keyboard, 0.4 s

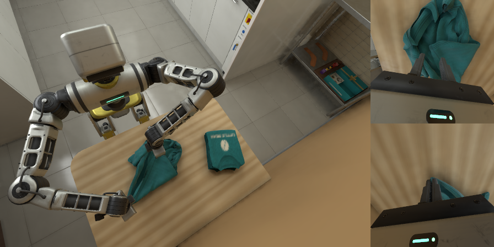R -147 910 -3, -1 100 1, -64 -1 77, 3. L -33 872 242, 1 100 0, 45 0 -89, 38. Base. Camera 1768, 11 91 41, 99 -12 0

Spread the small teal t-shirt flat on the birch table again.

R> z2 L> a1 f12 e2 z3
